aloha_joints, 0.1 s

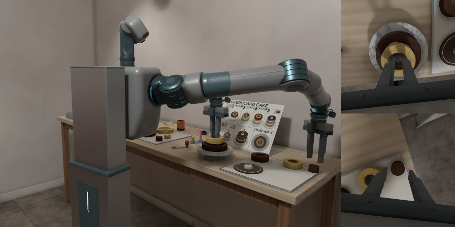R joints -53 109 28 76 -72 68 -144, 529 -700 71, 0 0 -100, -65 -76 0, 56. L joints 88 -14 -89 86 -93 91 -91, 455 -236 107, 0 0 -100, -19 -98 0, 19. Torso joints 712. Base. Camera -852 -869 475, 81 57 -17, 57 -82 1
[1.531, -0.242, -1.553, 1.506, -1.616, 1.593, -1.586, 0.15, -0.923, 1.909, 0.494, 1.326, -1.250, 1.188, -2.511, 0.44, 0.712, 0.000, 0.000, 0.000]

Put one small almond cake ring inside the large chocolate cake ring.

[1.522, -0.245, -1.563, 1.503, -1.624, 1.586, -1.587, 0.17, -0.991, 1.922, 0.499, 1.307, -1.221, 1.139, -2.536, 0.44, 0.712, 0.000, 0.000, 0.000]
